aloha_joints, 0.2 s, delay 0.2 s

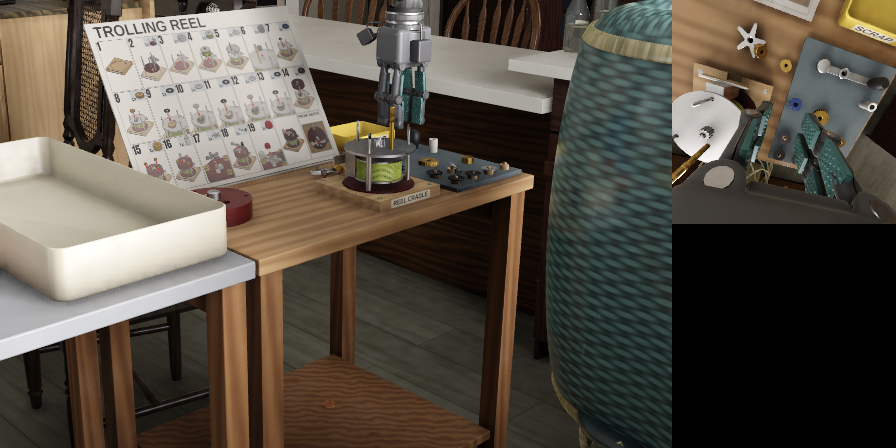R joints 147 39 37 118 -55 -65 56, 625 -199 111, 0 1 -100, -9 -100 -1, 40. Torso joints 438. Camera -363 1101 473, 62 -71 -33, -75 -66 1
[2.565, 0.676, 0.648, 2.063, -0.958, -1.140, 0.985, 0.36, 0.438]

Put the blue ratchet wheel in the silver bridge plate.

[2.499, 0.687, 0.593, 2.074, -1.047, -1.060, 0.992, 0.36, 0.438]
